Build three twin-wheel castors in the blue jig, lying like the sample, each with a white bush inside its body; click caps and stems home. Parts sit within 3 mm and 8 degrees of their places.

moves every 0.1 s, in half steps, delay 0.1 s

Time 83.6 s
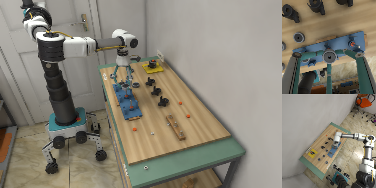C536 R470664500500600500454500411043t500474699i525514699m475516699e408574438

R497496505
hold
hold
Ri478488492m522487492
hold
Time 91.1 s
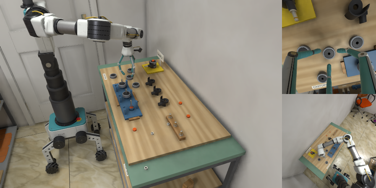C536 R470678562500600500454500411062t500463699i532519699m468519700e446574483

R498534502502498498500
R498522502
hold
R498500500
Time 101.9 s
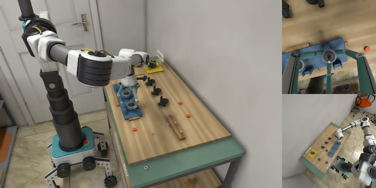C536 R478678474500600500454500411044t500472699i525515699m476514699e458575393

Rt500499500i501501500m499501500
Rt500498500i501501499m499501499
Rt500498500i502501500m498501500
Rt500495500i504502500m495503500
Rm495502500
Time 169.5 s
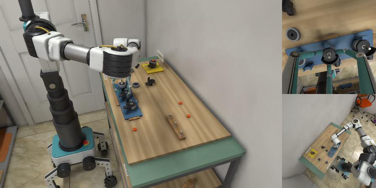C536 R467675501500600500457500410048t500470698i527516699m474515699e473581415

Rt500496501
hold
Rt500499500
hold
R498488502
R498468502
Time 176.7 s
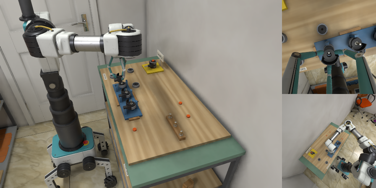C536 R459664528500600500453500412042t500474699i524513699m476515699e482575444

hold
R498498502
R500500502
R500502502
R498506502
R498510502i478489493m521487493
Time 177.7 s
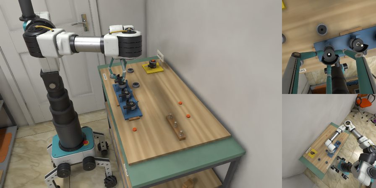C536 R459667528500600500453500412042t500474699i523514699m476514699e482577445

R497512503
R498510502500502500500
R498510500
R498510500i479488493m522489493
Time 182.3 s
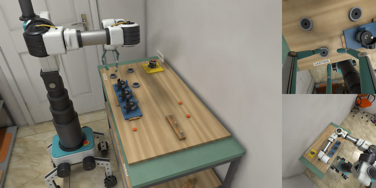C536 R443669564500600499454499411061t500463699i532519699m468519699e479581485

R491546514
R497524505
hold
hold
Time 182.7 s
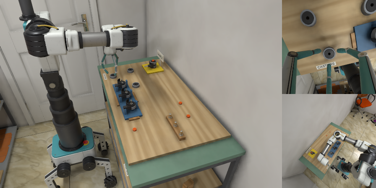C536 R441678568500600499454499411061t500463699i532519699m468519699e477587490

hold
R498508500
R498520498
R496528499
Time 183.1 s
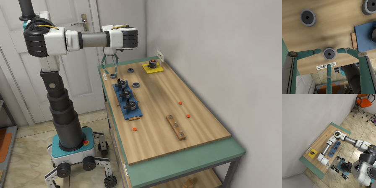C536 R441679568500600500454500411061t500463699i532519699m468519699e477587490

R496526499
R496518501
hold
hold
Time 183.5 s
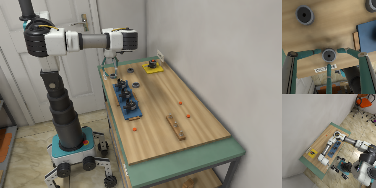C536 R440684568500600500454500411061t500463699i532519699m468519699e477590490

hold
Rt500502500i498499500m502499500
Rt500504500i496498500m504497500
Ri496497500
Rt500504500i496497500m504497500
Rt500504500i496497500m504498500
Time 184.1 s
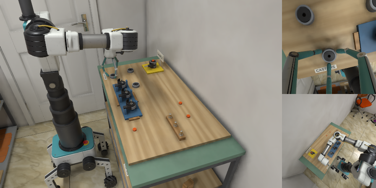C536 R440684568500600500454500411054t500467699i529517699m471517699e477590490

Rt500504500i496498500m504498500
Rt500504500i496498500m504498500
Rt500503500i495497499m504497499
Rt500509498i487492496m512493496
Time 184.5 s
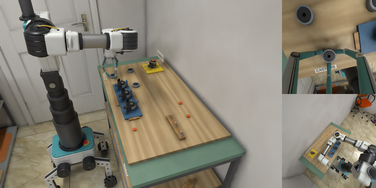C536 R440684568500600500454500411047t500470699i526515700m474515700e477590490

Rt500515496i480488493m520488494
Rt500516495i479488493m521489493
hold
hold
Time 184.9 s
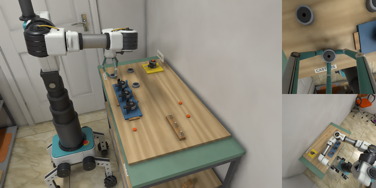C536 R440684568500600500454500411044t500472699i524514699m475514699e477590490

R498480500t500514497m520488494
R500458498
R504430489
R509414475
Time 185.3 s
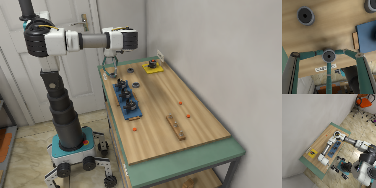C536 R441681568500600500454500411044t500472698i524514699m475514699e477588489

R523408454e522440442
R532412431500500500500
R543426415
R546440404
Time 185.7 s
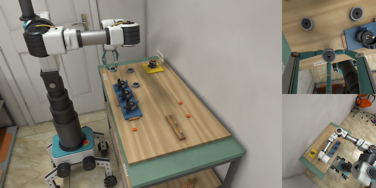C536 R444666561500600501454501411044t500472698i524514699m475514699e480578480

R551458397
R552472394i480487493m521489493
R549490397
R543506407
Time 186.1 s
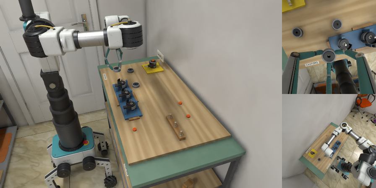C536 R453657543500600501454501411044t500472698i524514699m475514699e483573459

R530524434
R518532461
R507526484
hold
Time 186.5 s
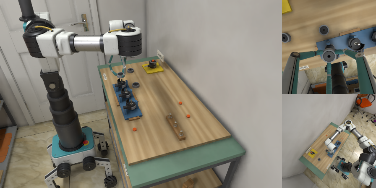C536 R460661529500600501454501411044t500472698i524514699m476514699e482575444

hold
hold
R498498502
R498500502
R498500502
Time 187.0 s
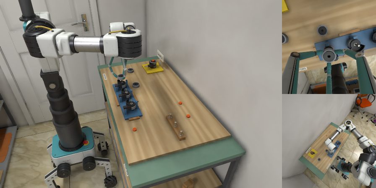C536 R460662528500600500454500411044t500472698i524514699m476514699e482576443

R498504502
R498508502
R498510502e500500498
R498510502
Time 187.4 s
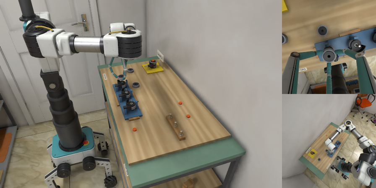C536 R461664528500600500454500411044t500472698i524514699m476514699e482577444

R498510500500498498500
R496510501
R496510501
R496510501
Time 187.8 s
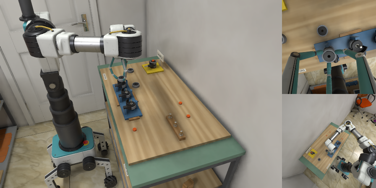C536 R461666528501600500455500411044t500472698i524514699m476514699e482577444

R498510500
R498510500
hold
hold
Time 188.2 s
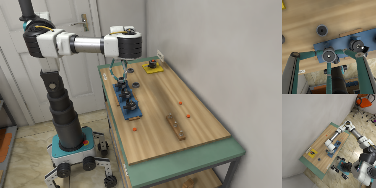C536 R461668528501600500455500411044t500472698i524514699m476514699e482578444

hold
Rt500511498i485491496m515492496
Rt500504499i495497499m505497499
Rt500499500i501500500m499500500
Rt500499500i501501500m499501500
Rt500498500i501501500m499501500
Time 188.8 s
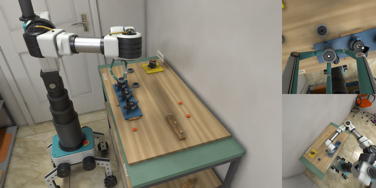C536 R461668528501600500455500411046t500470699i526514699m475515699e482578444

Rt500498500i501501500m498501500
Rt500495500i505503500m495503500
Rt500495500i505503500m495503500
Ri504502500m496502500
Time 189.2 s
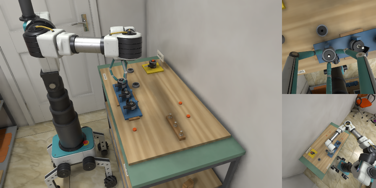C536 R461668528501600500455500411053t500467699i528516699m472517699e482578444

Rt500498501i502501500
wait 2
R498494502
R497480505
R498464511
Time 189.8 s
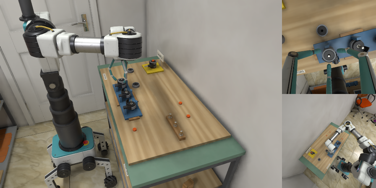C536 R461668528501600500455500411061t500463700i532518699m468518699e482578444

R502454536
R509456568
R516468599
R517482615
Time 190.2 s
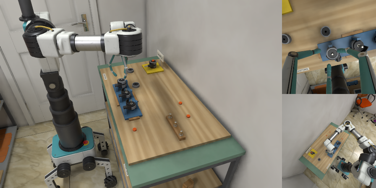C536 R462661534501600500455501411061t500463700i532518699m468518699e483575449

R517496623
R518504625
R517514623
R519522621
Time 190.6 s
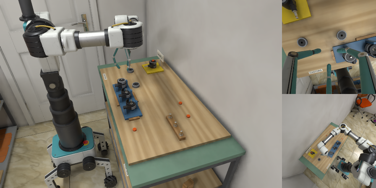C536 R465660555500600499455499411061t500463700i532518699m468518699e482576469

R518534617502500500500
R517542613
R516554599
R511564579
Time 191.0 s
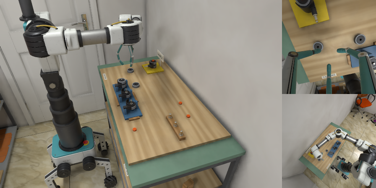C536 R469665576499600499455499411061t500463700i532518699m468518699e478580489

R507564552
R502554526
R500532508
R498514502
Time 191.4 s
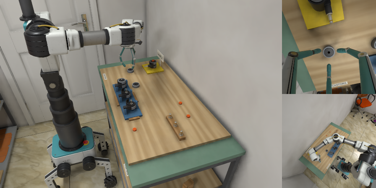C536 R470676587499600499455499411061t500463700i532518699m468518699e473587499

hold
hold
hold
R498510498
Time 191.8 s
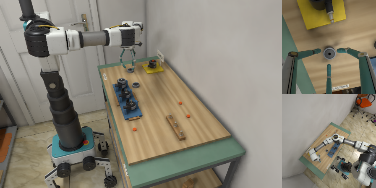C536 R471678587500600500455500411061t500463700i532518699m468518699e473588500

R498520498
R497528497500502500500
R498528498
R498518498
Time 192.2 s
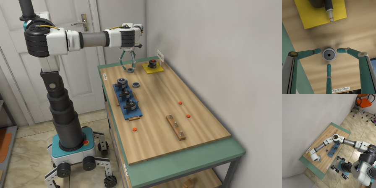C536 R470682587500600500454500411061t500463700i532518699m468518699e473590499

R498508500
hold
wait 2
Rt500505500i496498500m504498500
hold
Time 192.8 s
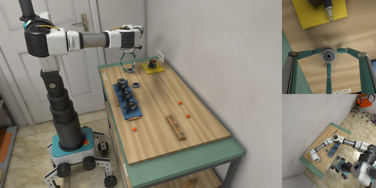C536 R471684587500600500454500411061t500463700i532518699m468518699e472592499

Rt500505500i496498500m504498500
Rt500505500i496498500m504498500
Rt500506500i496498500m504498500
Rt500506500i496498500m504498500
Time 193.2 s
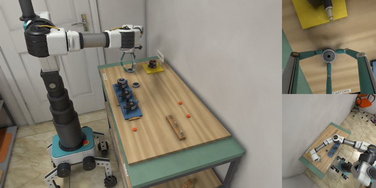C536 R471684587500600500454500411050t500470700i527516699m473516699e472592499

Rt500501500i499499500m500499500
Rt500507498i491494498m508494498
Rt500513496i483490495m516490495
Rt500517495i478487493m522488493
Ri479487493
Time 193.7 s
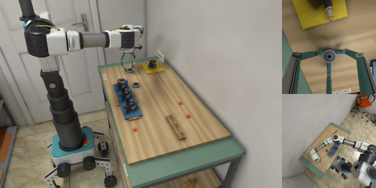C536 R471684587500600500454500411044t500473699i525515700m475515699e472592499

hold
hold
R498478500
R497456497
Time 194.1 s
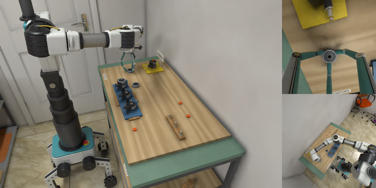C536 R470684587500600500454500411043t500474699i525515699m476515699e472592499

R497430478
R496416456e526446451
R498416425
R497422404
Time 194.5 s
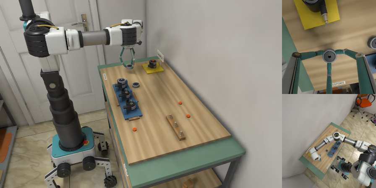C536 R470672582500600501454501411043t500474699i525515699m476515699e475585495

R495436386
R496446380
R495458374
R497466374
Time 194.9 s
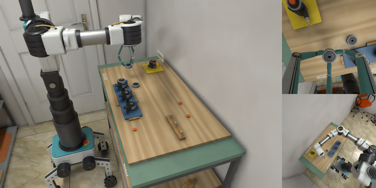C536 R470661562501600501454501411043t500474699i525515699m476515699e481577476

R496474372
R496478372
R496484370t500515496i478488493
R496488370e482488373
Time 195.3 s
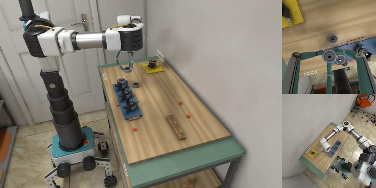C536 R470657538501600501454501411043t500474699i525515699m476515699e483574453

R496494370
R494500372
R493510379
R494518391
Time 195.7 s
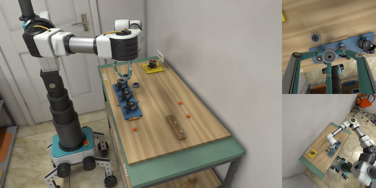C536 R470656515501600501454501411043t500474699i525515699m475515699e479572430

R497528421
R497534451
R498526480
hold
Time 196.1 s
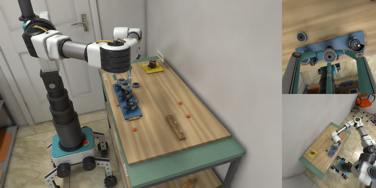C536 R469661501500600501454501411043t500474699i525515699m475515699e472575414

hold
hold
hold
R499500504
R499502506
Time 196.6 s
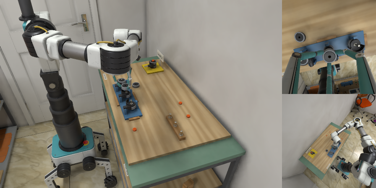C536 R469662501500600500454500411043t500474699i525515699m475515699e472576414

R499506506
R498508502
R498508500
R498508500
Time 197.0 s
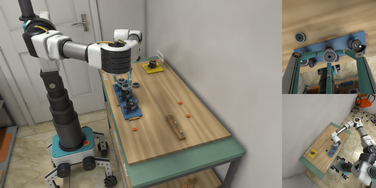C536 R469664502500600500454500411043t500474699i525515699m475515699e473576414

R498510500
R498510500
R498510500
R498510502
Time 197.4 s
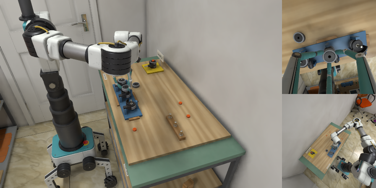C536 R470666501500600500454500411043t500474699i525515699m475515699e473577414

R498510502
R497508503e500498500
R496504501
hold
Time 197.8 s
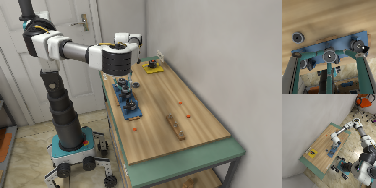C536 R470668501500600500454500411043t500474699i525515699m475515699e473578415

hold
hold
Rt500507498i489494497m511494497
Rt500499500i500500501m500500501
Ri501500500m499500500
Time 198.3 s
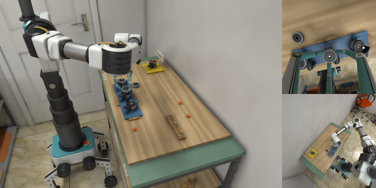C536 R470668501500600500454500411044t500474699i525515700m475515699e473578415

Rt500499500i501501500m499501500
Rt500498500i501501499m499501499
Rt500498500i502501500m498501500
Rt500492500i506503500m494503500
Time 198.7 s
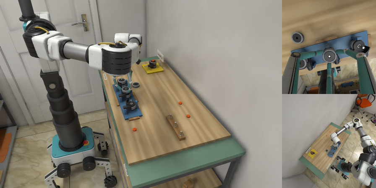C536 R470668501500600500454500411049t500471699i527517700m473517699e473578415

Ri505502500m495502500
Rt500495500m497501500
Rt500498500
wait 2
R498490502
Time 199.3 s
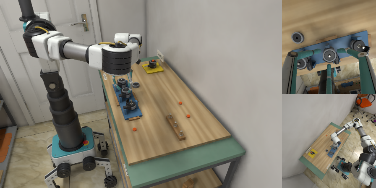C536 R469668501500600500454500411061t500463699i532519700m468519699e473578415

R498474502
R503454514498502498500
R509440531498506498500
R517444560500512500500
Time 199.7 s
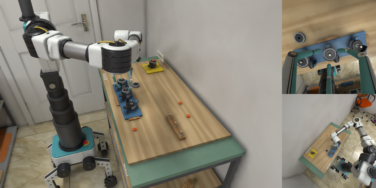C536 R470663502500600500453500412061t500463699i532519700m468519699e473576415

R527462584500516500500
R533486601500520500500
R534510609500522500500
R532534606500522500500e526516599
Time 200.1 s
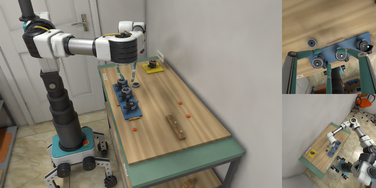C536 R475658517500600499445499417061t500463699i532519700m468519699e478573428

R530552598502520498500
R526566580502518498500
R519574559502514498500
R513572538
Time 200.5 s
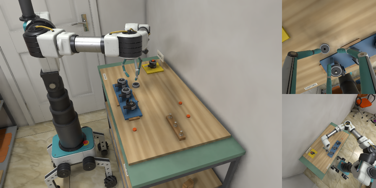C536 R481667533500600499435499424061t500463699i532519700m468519699e482577445

R504562520
R500544508
hold
hold
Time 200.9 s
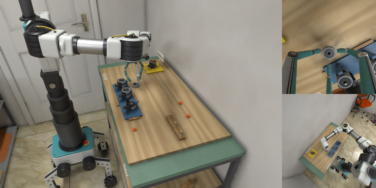C536 R482678537500600499433500426061t500463699i532519700m468519699e483584451

R498498500500502500500
R498498500
hold
R498504500
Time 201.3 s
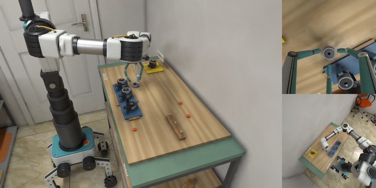C536 R482678537500600499433500426061t500463699i532519700m468519699e483585451

R498514500
R498524500
R498528500
R496524501502500500500
